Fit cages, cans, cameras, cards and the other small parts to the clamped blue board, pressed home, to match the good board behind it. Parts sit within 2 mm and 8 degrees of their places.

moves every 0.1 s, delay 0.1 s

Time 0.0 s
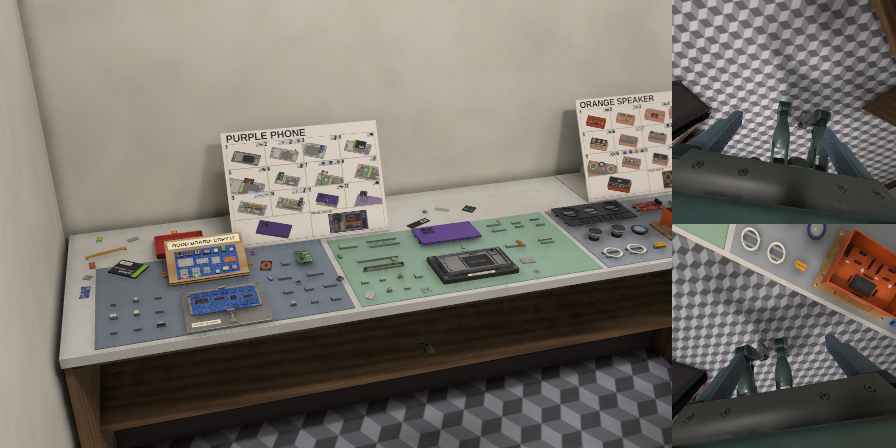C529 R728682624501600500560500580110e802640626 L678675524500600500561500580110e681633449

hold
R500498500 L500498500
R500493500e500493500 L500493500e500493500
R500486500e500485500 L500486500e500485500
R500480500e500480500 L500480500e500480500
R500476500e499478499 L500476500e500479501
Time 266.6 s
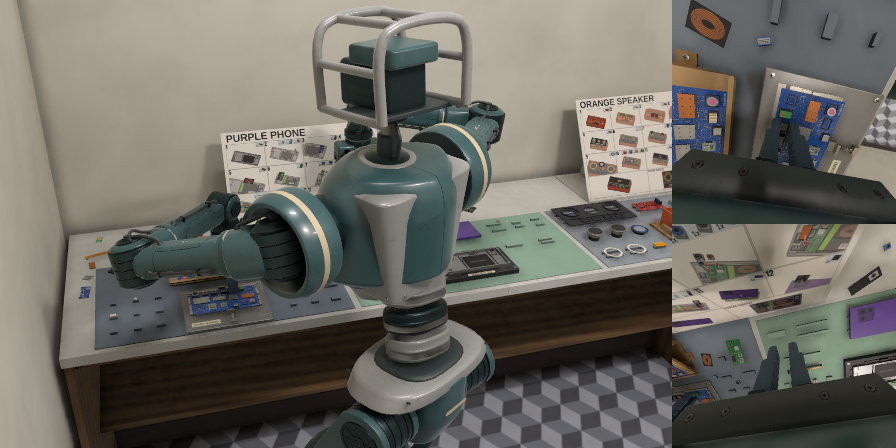C529 R516701663500600500596500528015e591652655 L444733599504600502527501404013e412672529

hold
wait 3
L500497500
L499494500
L496489498
L491485496500500500509
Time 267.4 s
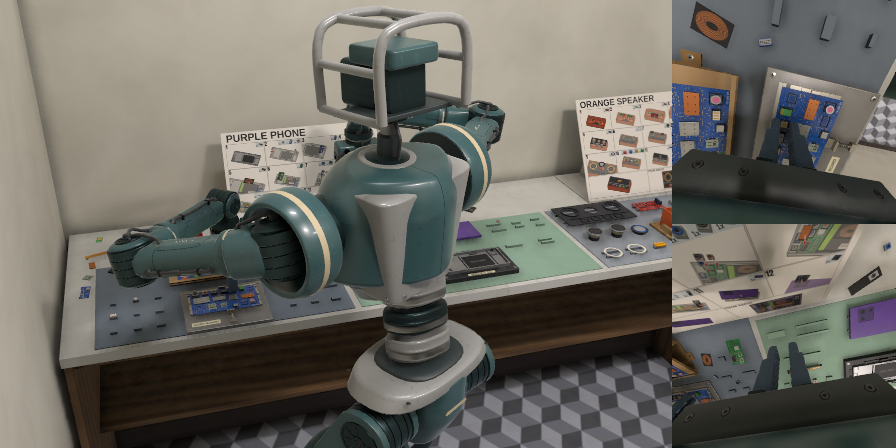C529 R516701663500600500596500528015e591652655 L444731599504600502527501404013e412671529

L482484493
L473485490500500501500
L464488487
L458490485499500501500
L453493482
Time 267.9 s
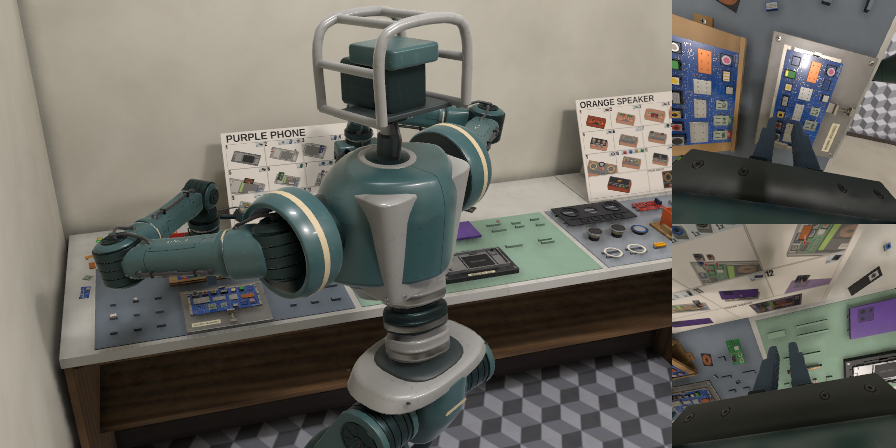C529 R516701663500600500596500528015e591652655 L430723594503600502527501404022e408667522

L450496481e493490476
L449498481500500501500e494490476
L449499481
L449502481499500501500
L450504481
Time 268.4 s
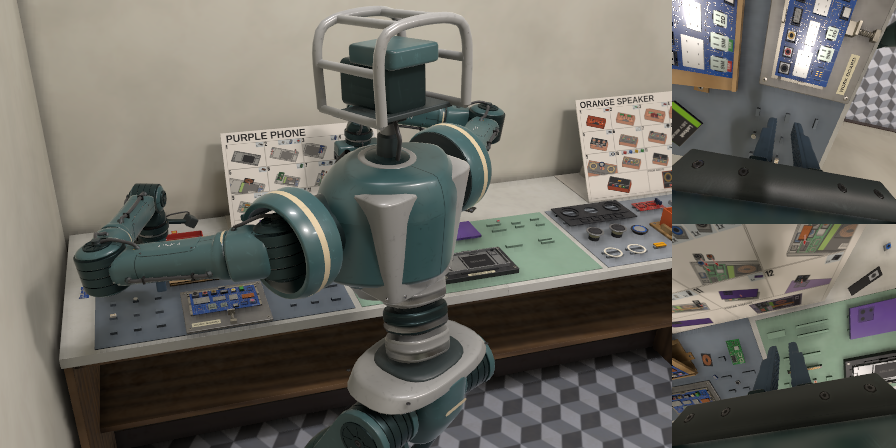C529 R516701663500600500596500528015e591652655 L404722584502600501527500404022e405662509

L454506482
L460508485500500501500
L468510488500500502500
L477512491
L487512495
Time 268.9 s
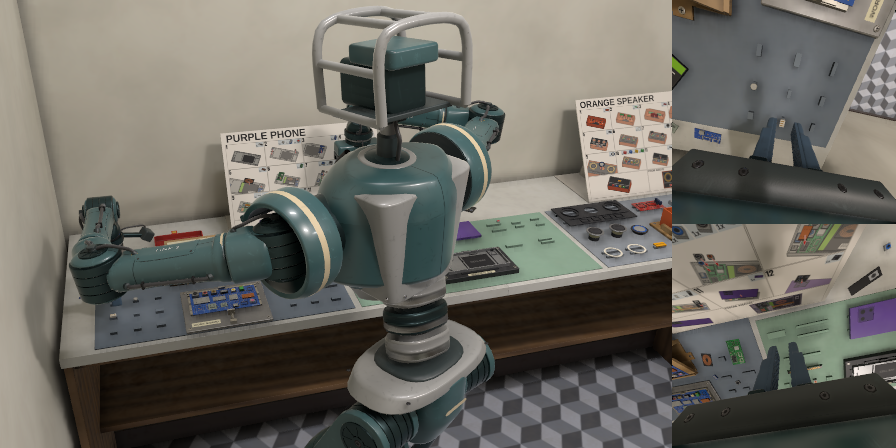C529 R516701663500600500596500528015e591652655 L382726576501600500527500404022e404662505

L495511498
L499506500
hold
hold
hold
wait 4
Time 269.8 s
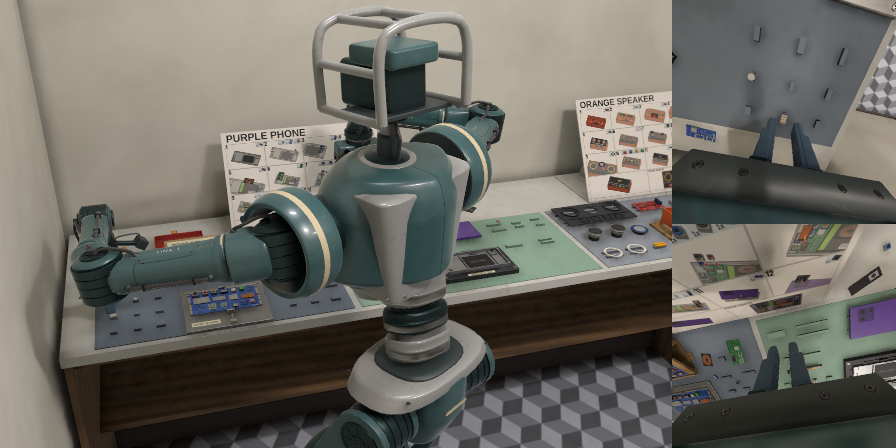C529 R516701663500600500596500528015e591652655 L380729575500600500527500404022e405664505

hold
L500505501500500500492
L501509501501500500500
L501509501
L501506500
L501505500
L500505500
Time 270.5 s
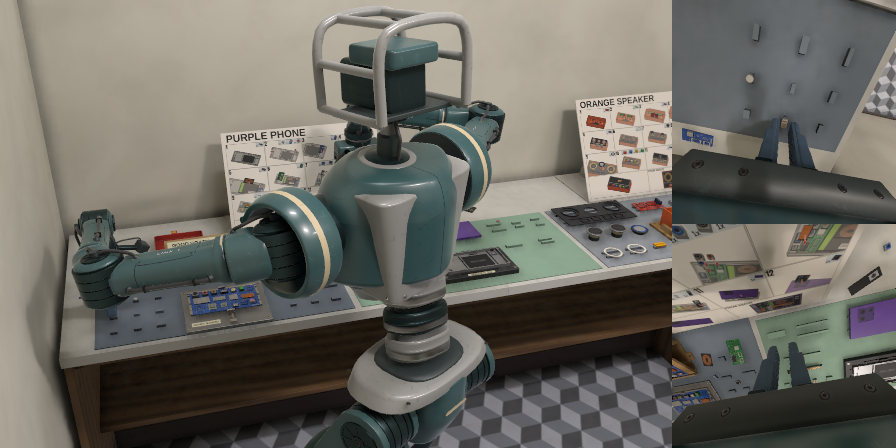C529 R516701663500600500596500528015e591652655 L380733576500600501527501404014e405665505

L500505500
L500504500
hold
hold
L500500500500500500486
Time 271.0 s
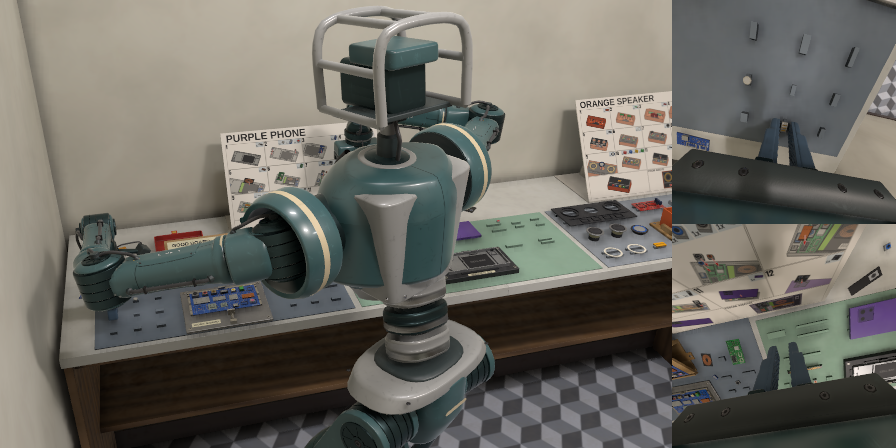C529 R516701663500600500596500528015e591652655 L380735576500600501527501404014e405666505

hold
hold
hold
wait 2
L500497500
L500493500
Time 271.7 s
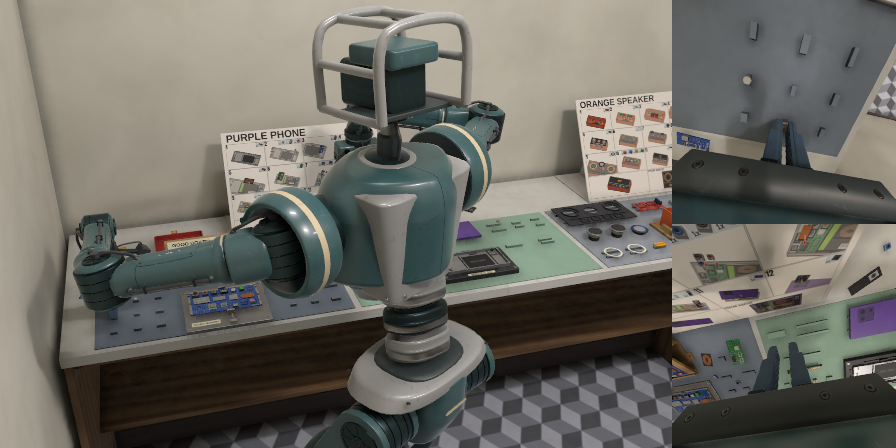C529 R516701663500600500596500528015e591652655 L381735576500600501527501404007e405666505

L501488500e498492498
L504484501
L513482502
L523482504
L533485505
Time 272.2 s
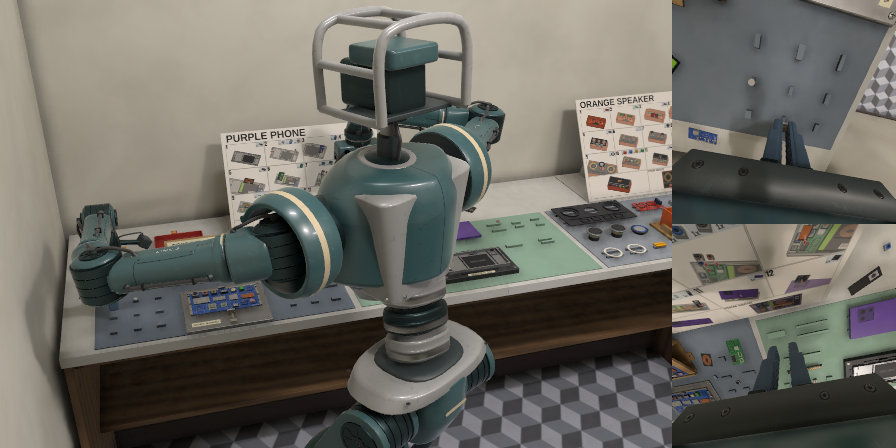C529 R516701663500600500596500528015e591652655 L383728576500600501527501404007e405663504

L540488507
L546492508
L549494508
L551497508e500500509
L551499508
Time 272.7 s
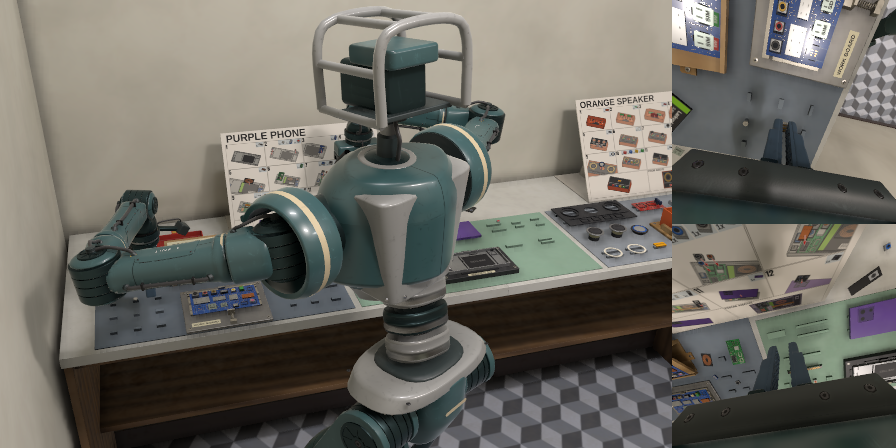C529 R516701663500600500596500528015e591652655 L405722580500600501527501404007e404663504

L550500508
L551501508
L551503508
L550505508
L545508507
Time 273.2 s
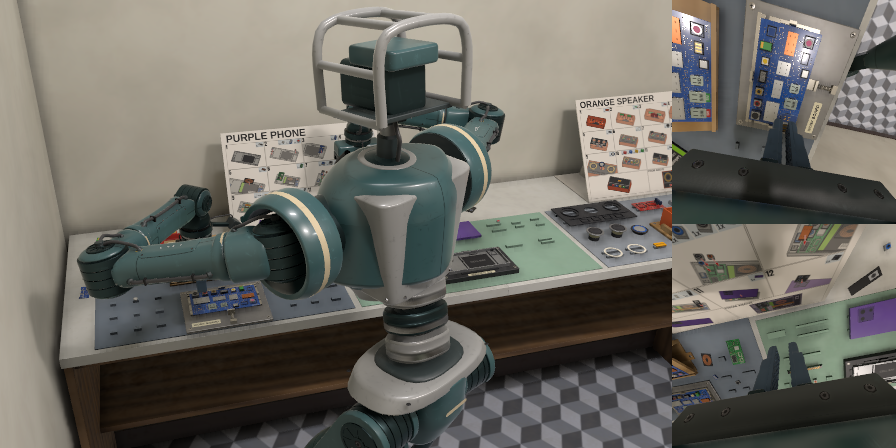C529 R516701663500600500596500528015e591653655 L432722584500600501527501404007e406665513

L540510506
L530512505
L522514503
L511513502
L504510501
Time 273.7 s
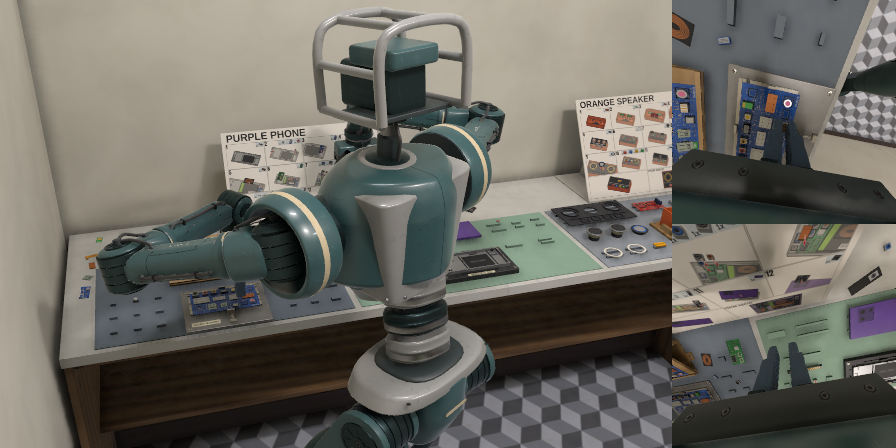C529 R516701663500600500596500528015e591653655 L451728587500600501527501404007e409671523

L500506500
L500502500
hold
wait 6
L500501500
L500503500
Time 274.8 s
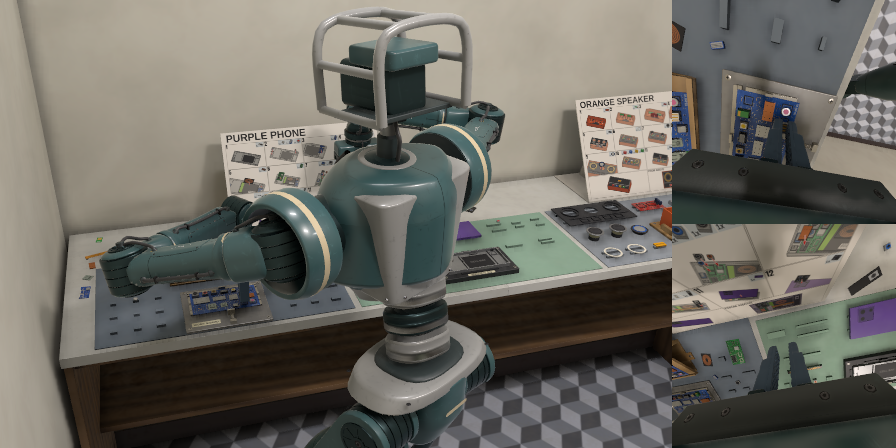C529 R516701663500600500596500528015e591653655 L452731587500600501527501404007e410672524

L500504500
L500505500
L500504500e500498501
L500503500
L500503500
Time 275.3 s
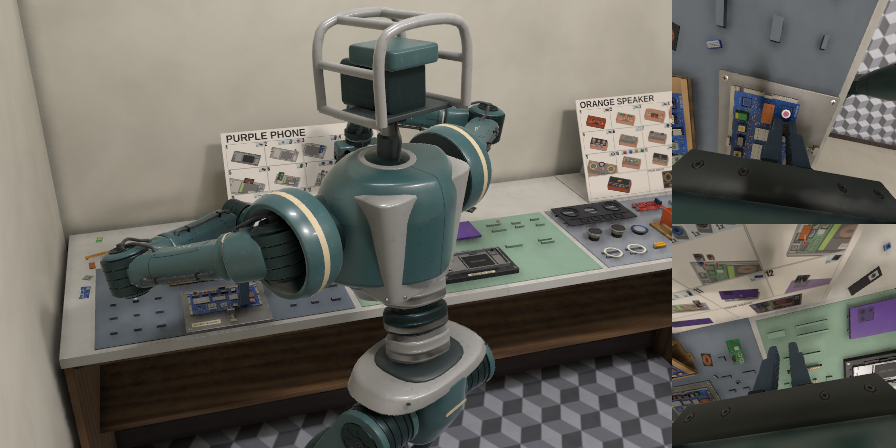C529 R516701663500600500596500528015e591652655 L452733587500600501527501404007e410673524

L500504500
L500505500
L500507500
L500509500
L500511500
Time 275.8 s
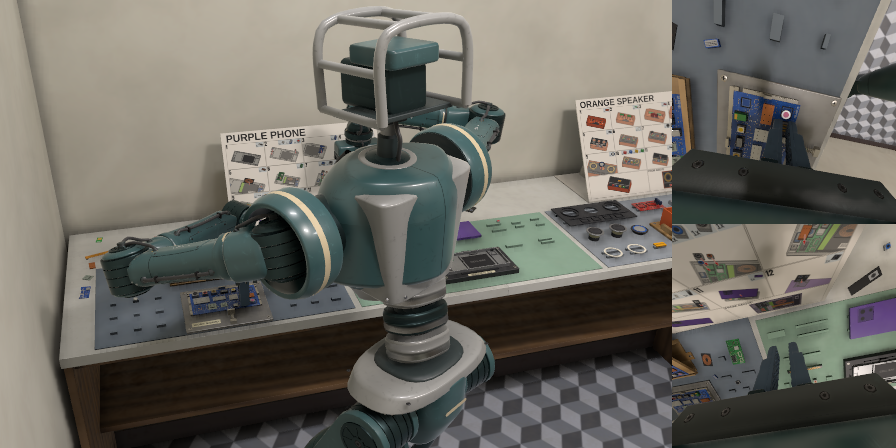C529 R516701663500600500596500528015e591652655 L452733587500600501527501404007e410673524

L500512500
L500513500
L500514500
L500513500
L500510500
L500507500
L500504500
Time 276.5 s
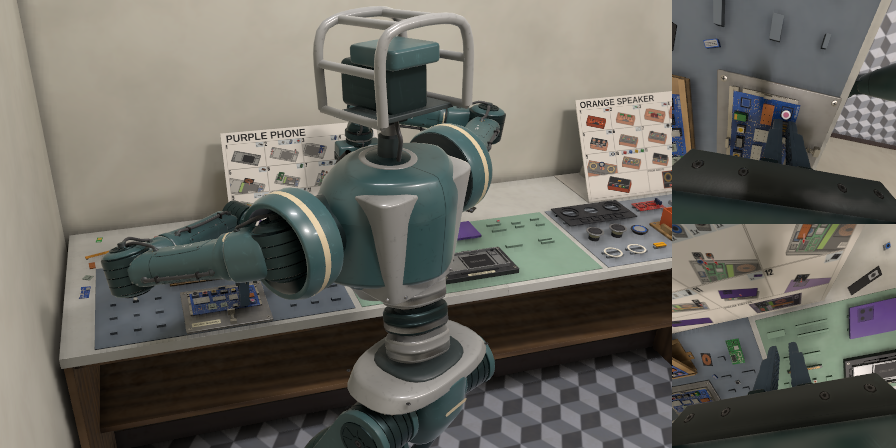C529 R517701663500600500596500528015e591652655 L452734587500600501527501404007e410673524

L500502500
hold
hold
L500501500
L500499500
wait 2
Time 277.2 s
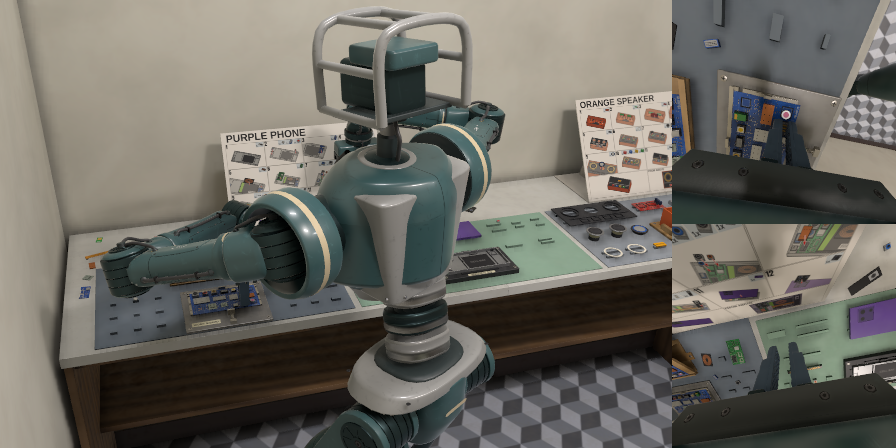C529 R516701663500600500596500528015e591652655 L452733587500600501527501404007e410673524

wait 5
L500501500
L500501500500500500510
L500501500500500500506
hold
hold
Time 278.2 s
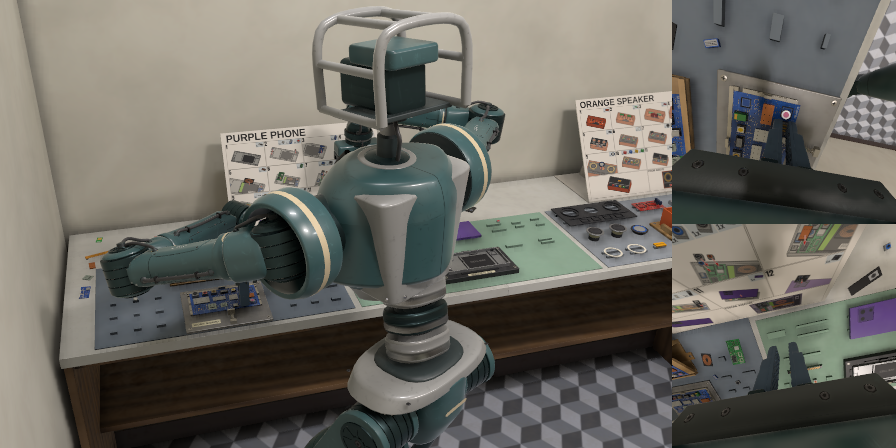C529 R516701663500600500596500528015e591652655 L452733587500600501527501404007e410673524

hold
hold
hold
L500499500
L500498500
hold
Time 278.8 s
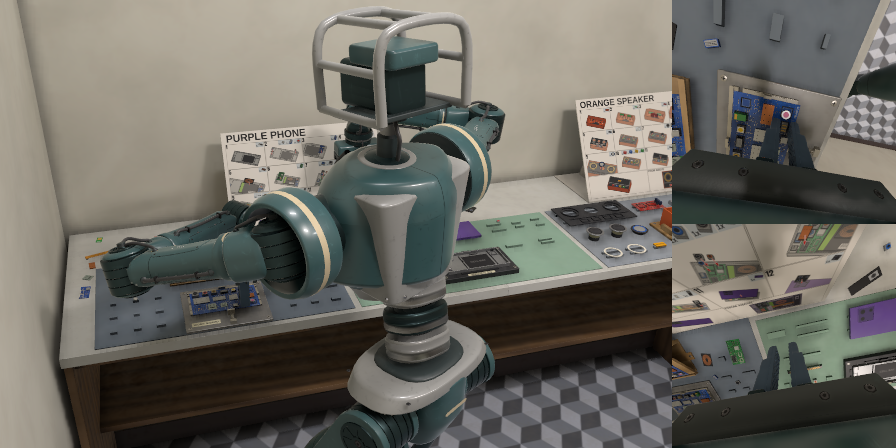C529 R516701663500600500596500528015e591652655 L452733587500600501527501404013e410673524

hold
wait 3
L500497500
L499494500
L496489500
L492485501499500500511
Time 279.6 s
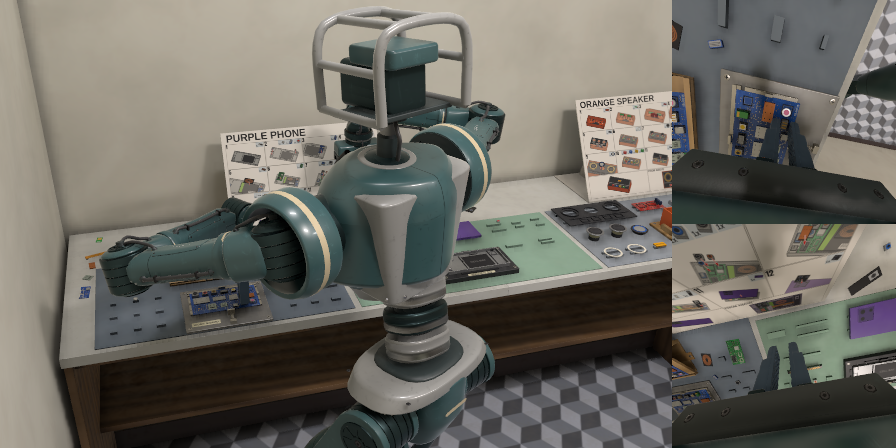C529 R516701663500600500596500528015e591652655 L451731587500600501527501404013e410672524

L483484502
L474485502
L465487502
L458490503
L453493504
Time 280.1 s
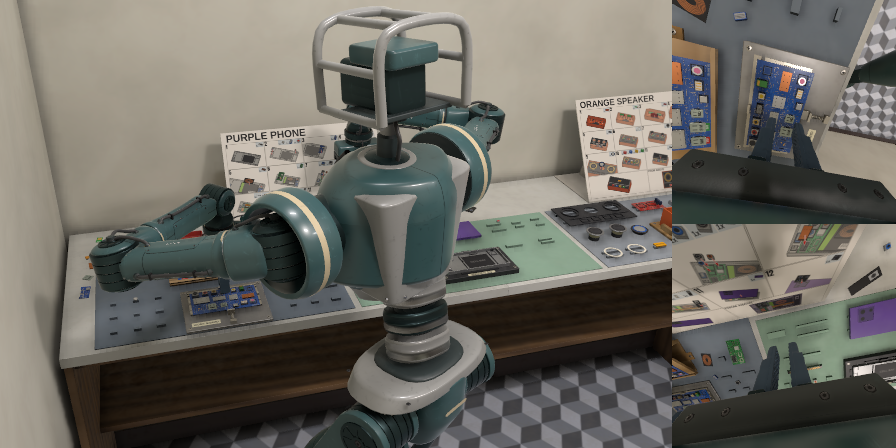C529 R516701663500600500596500528015e591652655 L438724588500600500527500404024e407667520

L450496504
L449498504
L449500504
L449501504
L450503504
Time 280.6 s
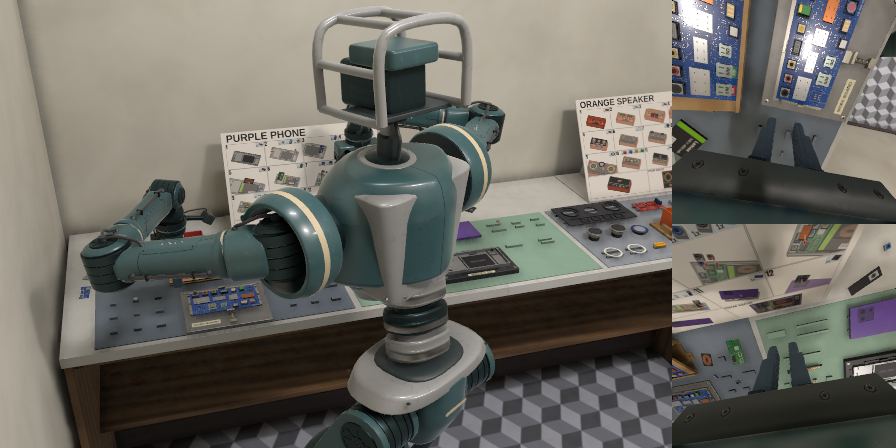C529 R516701663500600500596500528015e591652655 L412722590501600500527500404024e406664515

L454506504e500495506
L460509503e501498509
L469511503
L478513502
L488513501
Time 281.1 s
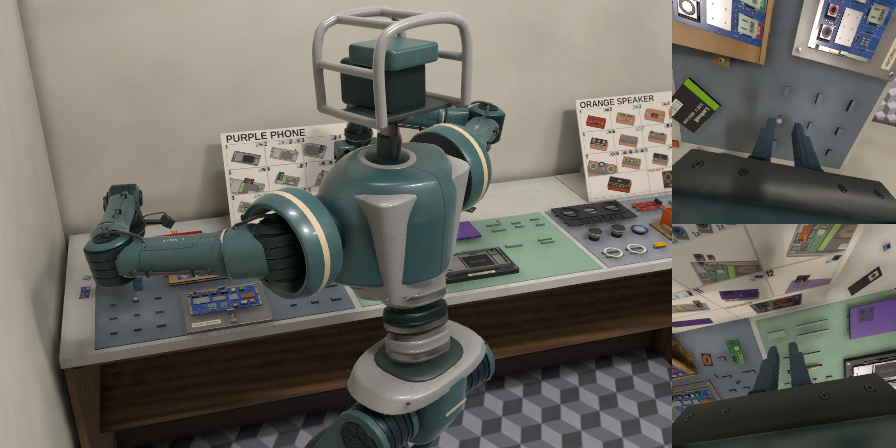C529 R516701663500600500596500528015e591652655 L391726592501600500527500404024e406663518

L495511500
hold
hold
hold
L500500500
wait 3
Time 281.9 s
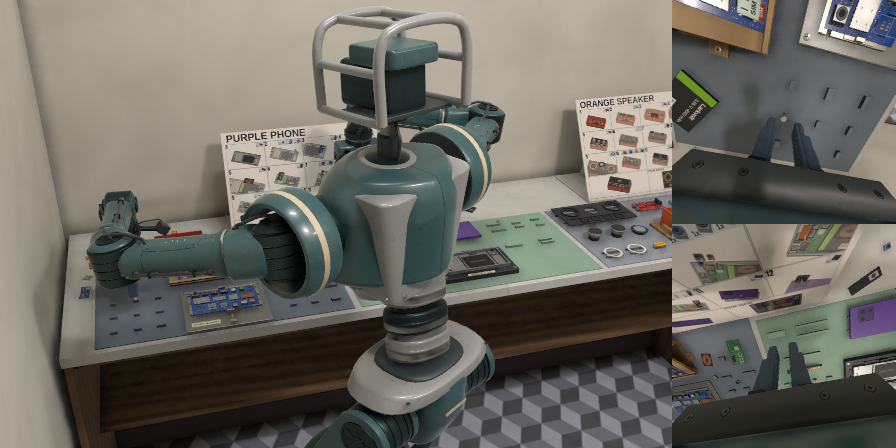C529 R516701663500600500596500528015e591652655 L388730592500600500527500404024e407665519

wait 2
L501505501500500500492
L502509501
L502509501
L500507500
L500506500
L500505500
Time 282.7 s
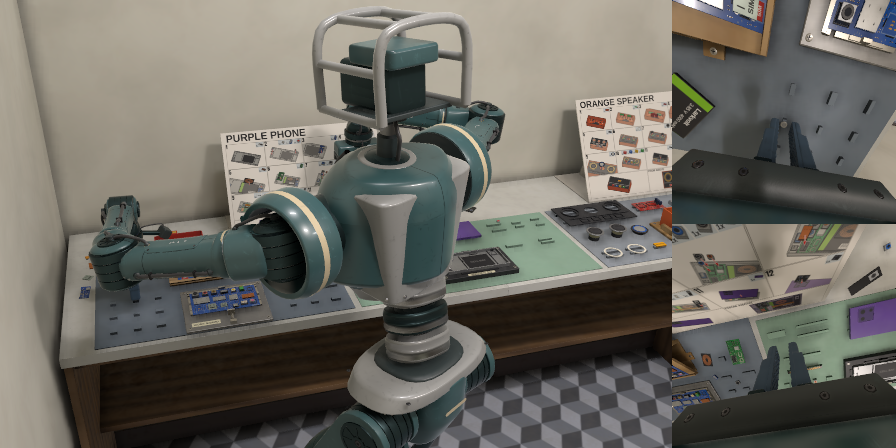C529 R516701663500600500596500528015e591652655 L389733592500600500527500404016e407666520

L500504500501500500500
L499503500
hold
hold
hold
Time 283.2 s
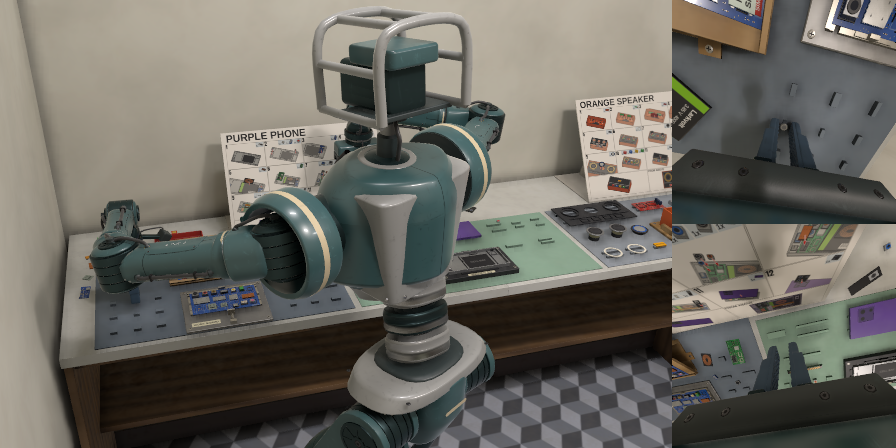C529 R516701663500600500596500528015e591652655 L389735592500600501527501404016e408667520

hold
hold
L500500500500500500484
hold
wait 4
L500497500
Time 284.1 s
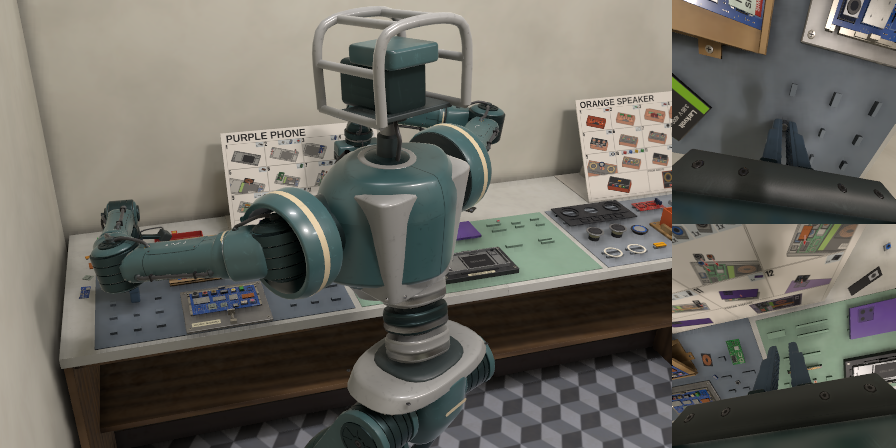C529 R516701663500600500596500528015e591652655 L389735592500600501527501404008e408667520

L501494500
L502487500
L504482501
L513480502
L524482504
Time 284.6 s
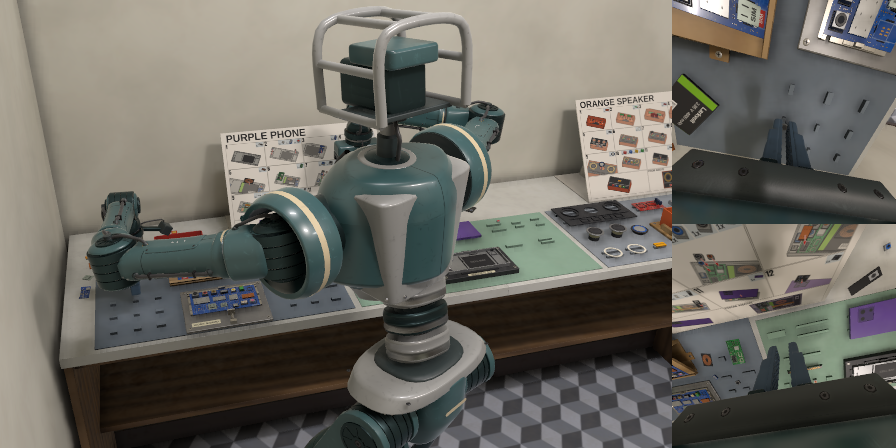C529 R516701663500600500596500528015e591652655 L390729593500600501527501404007e407665519

L535484505
L543488507e499493503
L549492507e501497508
L553495507e503502511
L554497508e504504512
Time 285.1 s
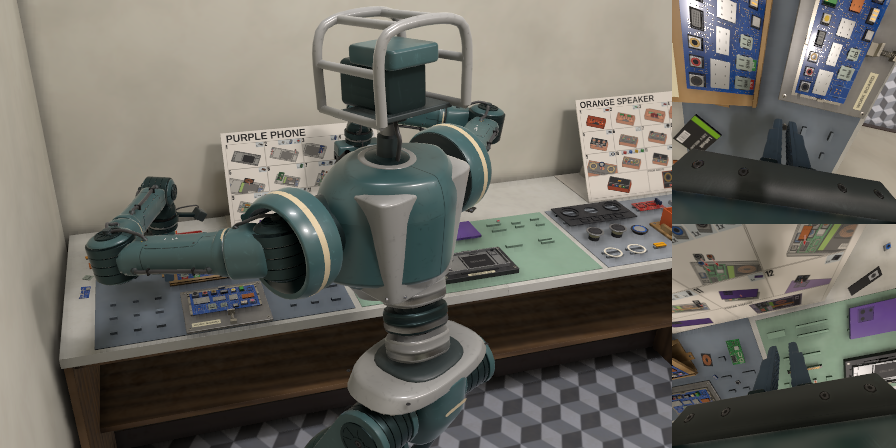C529 R516701663500600500596500528015e591652655 L412722596500600501527501404007e406663519

L554500508e506505518
L554502508e508506521
L553505507e509506522
L549507506e510508521
L542509506
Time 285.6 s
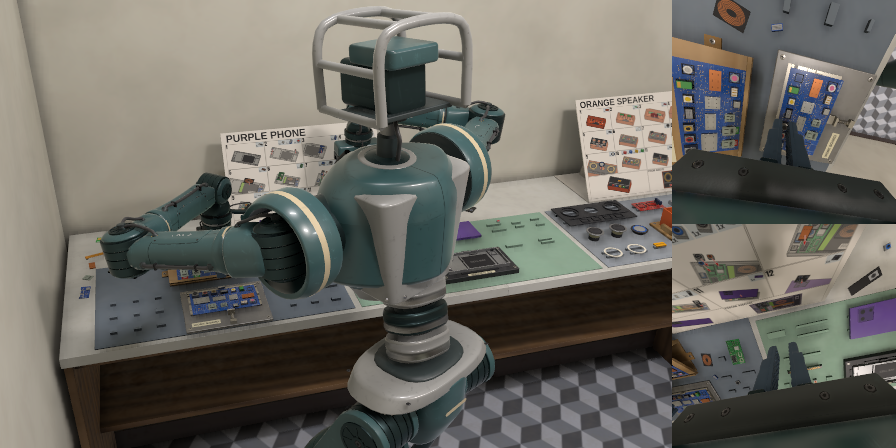C529 R516701663500600500596500528015e591652655 L440723600500600501527501404007e410665529

L532512505
L523515503
L512514502
L504511501
L501506500
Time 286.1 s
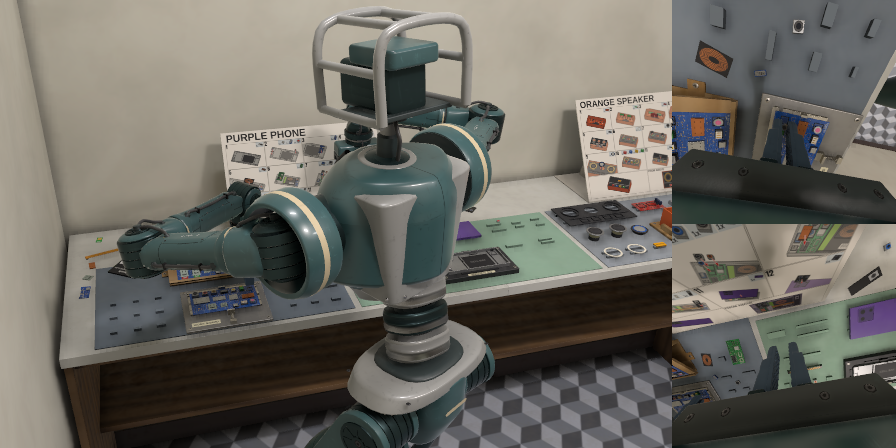C529 R516701663500600500596500528015e591652655 L453730602500600501527501404007e414670536

hold
L500500500
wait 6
L500501500
L500503500499500500500
L500505500
